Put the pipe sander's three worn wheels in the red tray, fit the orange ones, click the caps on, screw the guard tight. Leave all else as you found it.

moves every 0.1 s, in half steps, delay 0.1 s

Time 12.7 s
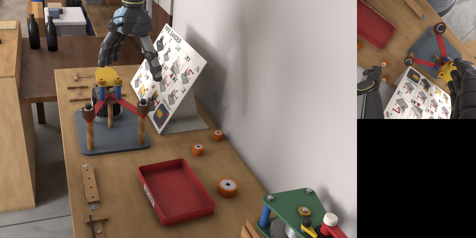C530 R474610514500600500415500552152t500408676i530590678m500590678r470590678e408482439

hold
Ri500503499r500503499
Ri500513494r500513494
Ri500520490r500520490
Ri500528482r500528482
Ri500522485r500522485
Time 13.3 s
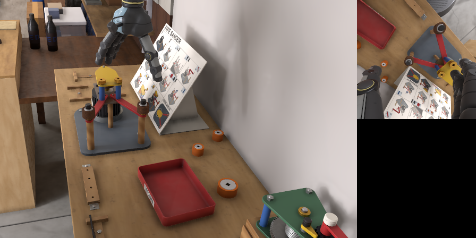C530 R474610514500600500415500552152t500408676i530605671m500590678r470605671e408482439

Ri500515489r500515489
Ri500507494r500507494
hold
Ri500501499r500501499
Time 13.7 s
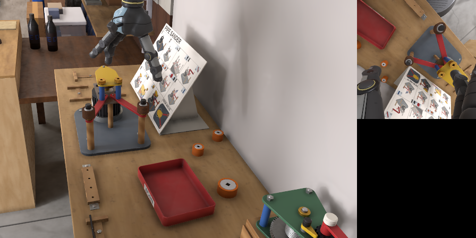C530 R474610514500600500415500552152t500407676i530623659m500590678r470623659e408482439

R500494500500504500500t500504500m500497500
R500488500500508500500t500507500m500493500
R506488501500516500500t500510500m500490500
R513498501500524500500t500511500m500490500
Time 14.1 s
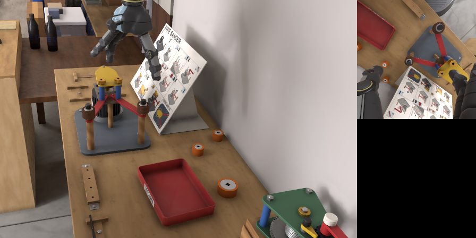C530 R474609514500600500417500555149t500413676i530622659m500585679r470622659e407482439

R520514501500534500500t500510499m500490499
R520528501500540500500t500508499m500489499
R517538503500546500500t500506499m500489499
R514542503500550500500t500506500m500490500
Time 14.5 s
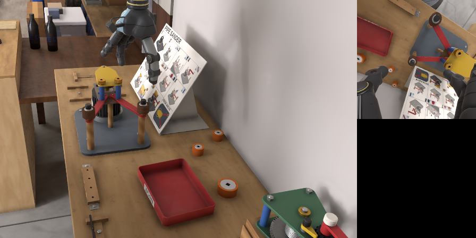C530 R478612514500600500433500575124t500424676i530623659m500571678r470623659e409483441

R516542502500554500500t500507500m500490500
R514542500500554500500t500508500m500489500
R513542501499550498500t500508500m500488500
R512542499499548498500t500509500m500488500
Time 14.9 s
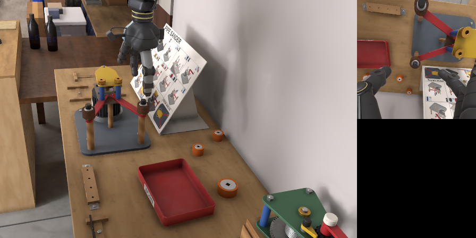C530 R481621514499600500467500594104t500431676i530623659m500559678r470623659e414486446

R510538501502542499500t500509500m500488498
R510534501502534499500t500509500m500488493
R506530501500526500500t500509500m500493496
R504524502500518500500t500509500m500496494
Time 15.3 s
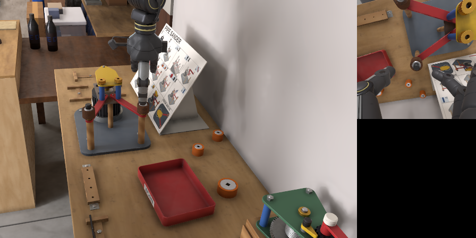C530 R483629514500600500495500600080t500440676i530623659m500543674r470623659e417489451

R503514501500510500500t500509500m500498496
R502506499t500510496
R500502500t500511491
Rt500505499i500501499m500493498r500501499
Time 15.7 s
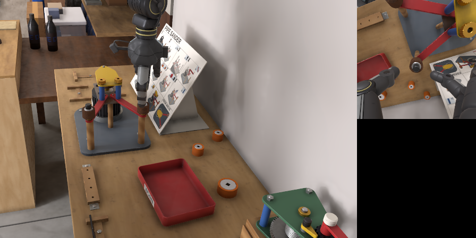C530 R484632515499600500501500600066t500451674i530623659m500540669r470623659e419490453

Rt500498502i500502498m500500499r500502498
R500510500t500501497m500498495
R499528498t500505492m500498493
R499542498t500504493m500497493
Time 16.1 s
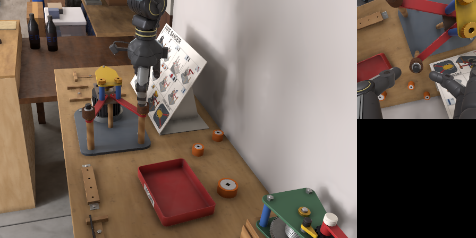C530 R483633515499600500501500600059t500455672i530622660m500537666r470622660e419491453

R500546500t500505491m500496496
R500546500m500496498
R499546498t500503494m500496499
R500532500t500502496m500495500
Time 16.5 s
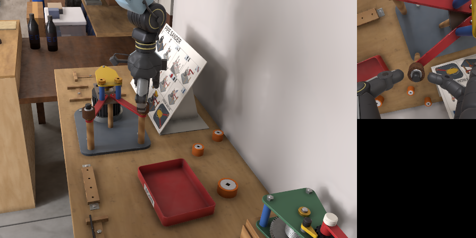C530 R483643515499600500501500600047t500462661i530622660m500532660r470622660e423494456

R499516498t500502497m500495500
R500502500t500503499m500495500
Rt500504500m500495500
Rm500501500
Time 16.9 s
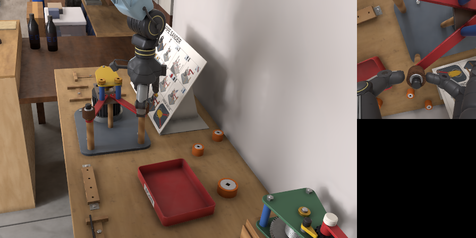C530 R483646515499600500501500600040t500464657i530622660m500528660r470622660e425496457

Rt500503501m500501500
Rt500505501
Rt500506500
hold
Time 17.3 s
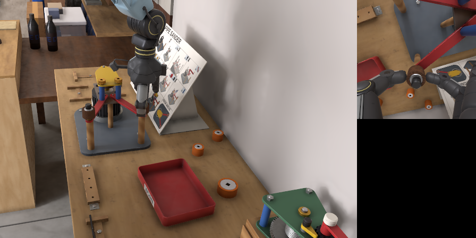C530 R483646514499600500501500600037t500469658i530622660m500528660r470622660e425496457

Rt500505498i500502498m500489496r500502498
Rt500514493i500499501m500474487r500499501
Rt500522487i500495504m500462475r500495504
Rt500524486i500492506m500462474r500492506
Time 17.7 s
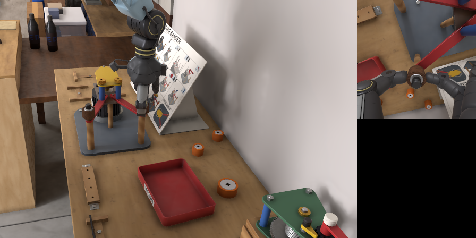C530 R483646514499600500501500600031t500471658i530620661m500526660r470621661e425496457

Rt500525487i500491507m500462475r500491507
R500496500i500492506r500492506
R500494500t500524487i500492505r500492505
R500492500i500496503r500496503
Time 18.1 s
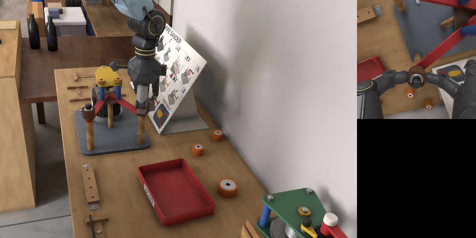C530 R483646514499600500501500600030t500472657i530611668m500526659r470611668e425496457

R500490500501502497500i500497502r500497502
R500488500t500524486i500496502r500496502
R497492499500500500500i500499501r500499501
R500498500i500499501m500461474r500499501
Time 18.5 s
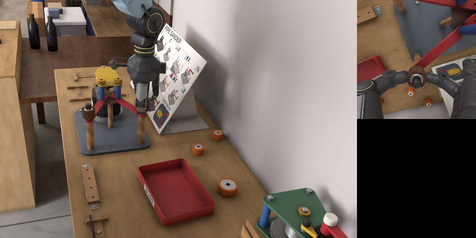C530 R483644514501600501502499600030t500472657i530605672m500526660r470605672e424495457

R500498500i500497501r500497501
Ri500500499r500500499
R500496500
R500496500
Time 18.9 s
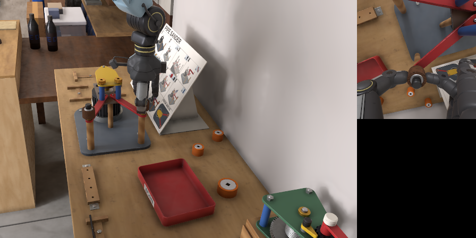C530 R483644514500600500502500600030t500472657i530601675m500526660r470601675e424495456

hold
hold
hold
R500504500t500517491i500505497m500470484r500505497
R500508500t500505498i500502499m500490497r500502499
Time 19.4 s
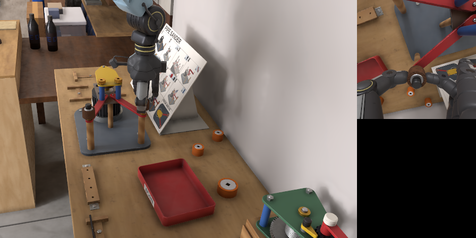C530 R483644515500600500502500600030t500472657i530601675m500526660r470601675e424494456

R500512500t500499500i500501500m500499500r500501500
R500510500m500500499
R500506500t500500499i500499500m500500499r500499500
Rt500500499i500499501m500500499r500499501
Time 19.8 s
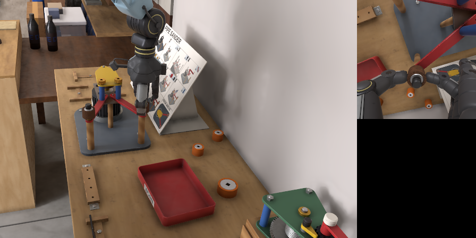C530 R483646515500600500502500600034t500470658i530601675m500528661r470601675e425495457

Rt500497500i500505497m500502500r500505497
R500496500t500492501i500513492m500506499r500512492
R500480500t500491501i500517488m500507499r500517488
R500464500t500494500i500514490m500505499r500515489
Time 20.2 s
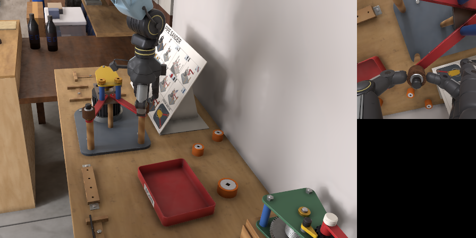C530 R483646515500600500502500600039t500468658i530605672m500530660r470605672e425495457

R499454498t500499500i500510492m500501500r500512490
R499458498i500509493r500508493
R500474500i500505496r500506495
Ri500505495
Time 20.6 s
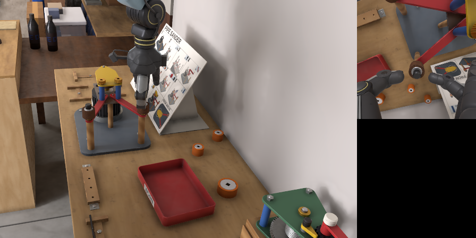C530 R483638514500600501502499600048t500463658i530619662m500534660r470621660e421492454

R500500500
Ri500503497
Rt500501500m500499500
Rt500504500m500495500
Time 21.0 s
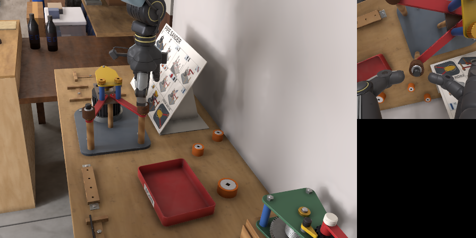C530 R483636514500600500502500600047t500464658i530620661m500534660r470625657e420492454

Rt500508500m500492500
Rt500510500m500490500
Rt500506500m500495500
Rt500504500i500503497m500495500
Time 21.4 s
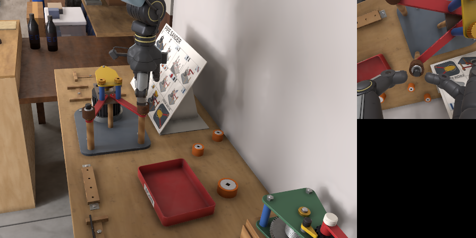C530 R483637514500600500502500600031t500471658i530622660m500526660r470625657e420492454

hold
Rt500502500
Rt500500499m500497499
Rt500507496i500501499m500487494r500497503
R500502500t500501500i500504496m500500501r500500499
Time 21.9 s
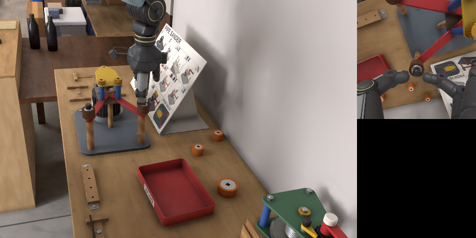C530 R483637514500600500502500600025t500474658i530621661m500522660r470625657e420492454

R501514502t500501501i500505496m500503502r500500499
R501524502i500503497r500502498
R501528502i500505496
R500522500
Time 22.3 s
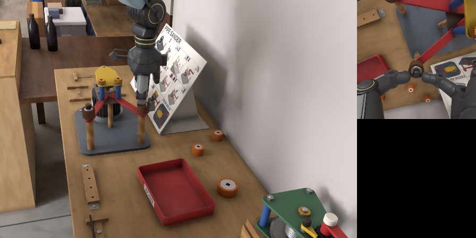C530 R484639515500600500502500600022t500476658i530622659m500521660r470624657e422493455

Ri500502498
hold
Rm500501501
Rt500499501
Rm500502501
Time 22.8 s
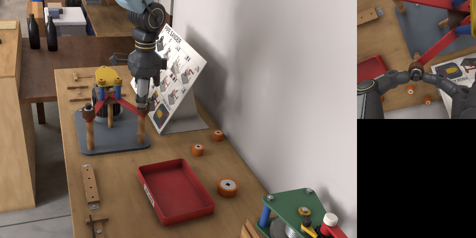C530 R484641515500600500502500600022t500476657i530625657m500522659r470625657e423494456

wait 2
R498496501t500497502m500504502
R498490501
R500490500t500497501
Rt500499500m500500499
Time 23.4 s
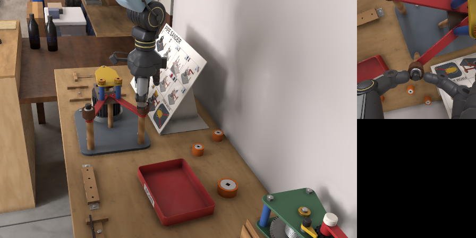C530 R483640515500600500502500600028t500474659i530625657m500525661r470625657e422493456

Rt500500499m500499499
hold
Rt500503500m500498500
R500502500t500505500m500495500
R502506499
Rt500504500m500495500
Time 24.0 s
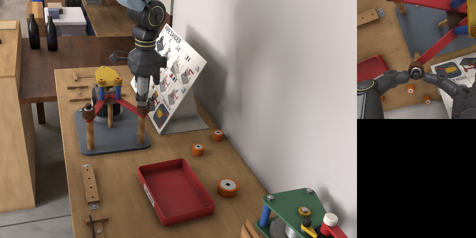C530 R484640515500600500502500600024t500475658i530625657m500523660r470625657e422493455

Rt500503500m500495500
Rt500503500m500495500
Rt500503500m500495500
Rt500500499i500499501m500498499r500499501
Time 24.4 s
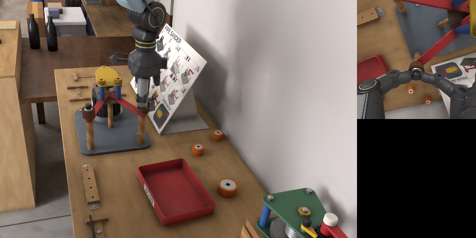C530 R484641515500600500502500600015t500479659i530625657m500517661r470625657e423493455

Rt500501498i500494505m500495497r500493506
Rt500502497i500493506m500494496
Ri500492506r500493506
R500492500t500505498i500492506m500493497r500492506
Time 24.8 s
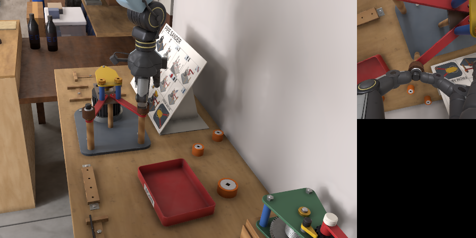C530 R484641515500600500502500600014t500479657i530619661m500516660r470619661e422493456

R500484500i500492506r500492506
R500472500i500492505m500493497r500492506
R499464498500502500500i500492505r500492505
R498446487500516500500i500492505m500492497r500492505
